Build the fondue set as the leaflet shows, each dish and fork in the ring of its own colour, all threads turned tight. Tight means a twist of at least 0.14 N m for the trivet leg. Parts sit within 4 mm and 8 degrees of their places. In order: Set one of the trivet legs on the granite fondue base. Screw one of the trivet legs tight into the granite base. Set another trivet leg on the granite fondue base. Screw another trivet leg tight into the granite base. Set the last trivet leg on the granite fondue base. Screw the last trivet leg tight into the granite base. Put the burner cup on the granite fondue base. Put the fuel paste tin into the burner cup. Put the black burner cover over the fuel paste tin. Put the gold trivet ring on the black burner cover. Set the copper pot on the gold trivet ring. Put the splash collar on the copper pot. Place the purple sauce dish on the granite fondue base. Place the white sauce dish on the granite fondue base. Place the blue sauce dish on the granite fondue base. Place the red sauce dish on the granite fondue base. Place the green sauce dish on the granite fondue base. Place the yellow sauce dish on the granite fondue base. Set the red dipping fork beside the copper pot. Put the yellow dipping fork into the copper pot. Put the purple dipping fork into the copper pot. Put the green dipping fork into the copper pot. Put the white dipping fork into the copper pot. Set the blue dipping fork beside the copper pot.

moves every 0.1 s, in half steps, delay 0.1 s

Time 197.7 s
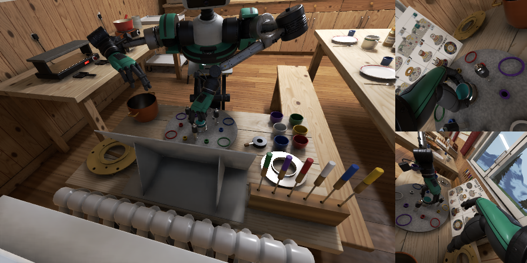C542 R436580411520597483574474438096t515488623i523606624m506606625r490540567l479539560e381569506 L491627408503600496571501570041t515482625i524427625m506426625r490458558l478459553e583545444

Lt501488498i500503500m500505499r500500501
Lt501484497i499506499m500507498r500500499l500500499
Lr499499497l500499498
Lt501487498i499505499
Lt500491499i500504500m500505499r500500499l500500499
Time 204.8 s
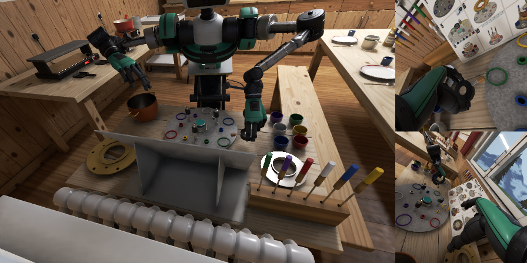C542 R436580411520597483574474438096t515488623i523606624m506606625r490540567l479539560e381569506 L538624384501600500507500600052t515487624i524420625m506420625r490459558l479460553e607551455

L427464518501568503500t501487498i499508499m500505499l500499499
L432466521501566503500t501485498i499509499m500506499r499499499l500499499
L435466524501566503500e488494492
L436466529499566502500r500499499l500499499e484496489
L440466531499566502500t501487499i499508499r500499499e483508486
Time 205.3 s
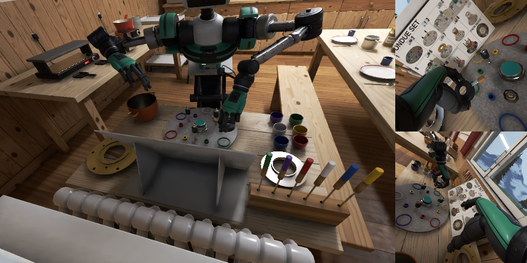C542 R436580411520597483574474438096t515488623i523606624m506606625r490540567l479539560e381570506 L517614390501600500567500574051t515487624i524420626m506420625r490458557l478459551e603549452

L439464536501566503500e478514483
L440468541502568501500t500488499m500505499e473518479
L439470546502568501500i499507499m500504499e467518477
L436486551500566500500e458522473
L435506552500566500500t501488499e453530473
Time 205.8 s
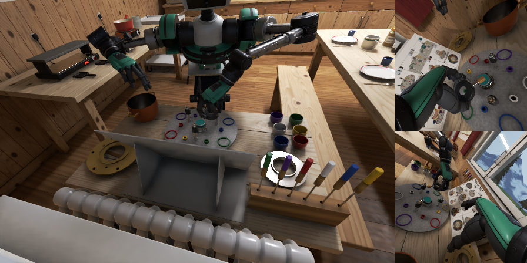C542 R436580411520597483574474438096t515488623i523606624m506606625r490540567l479539560e381570506 L501606400500600500597500523052t515487625i524420625m506421625r490457556l478458551e595553447

L449540543502560501500e452540474
L466564528502550501500
L484562513500534500500t501487498
L495546507500522500500
L500522500
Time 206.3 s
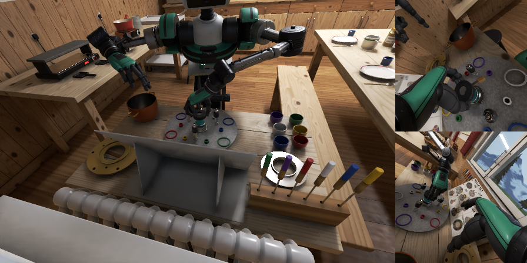C542 R436580411520597484574474438096t515488623i523606624m506606625r490540567l479539560e381569506 L492617408500600500598500481052t515487624i524420625m506421625r490457556l478458551e586561442

L500508500
hold
hold
Lt501486499i499508499m500506499
hold
hold
